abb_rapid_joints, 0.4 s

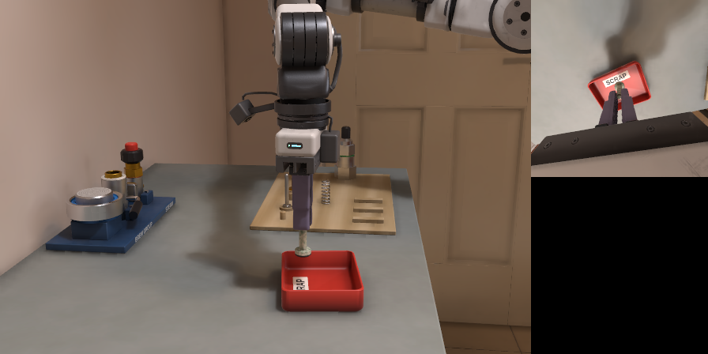R joints 20 100 -99 121 -86 77 -76, 557 268 97, 0 1 -100, -6 -100 -1, 8. Torso joints 659. Base. Camera 474 1038 360, 16 -95 -26, -99 -16 -2
MoveAbsJ [19.5,99.7,-98.6,121.4,-86.3,77.3,-75.8], vmax, fine, tool0;
g_MoveTo 8.4;
Set_torso [659.4];
Set_base [0.0,0.0,0.0];

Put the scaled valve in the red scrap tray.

MoveAbsJ [19.6,98.0,-101.6,121.6,-89.4,75.6,-75.5], vmax, fine, tool0;
g_MoveTo 0.0;
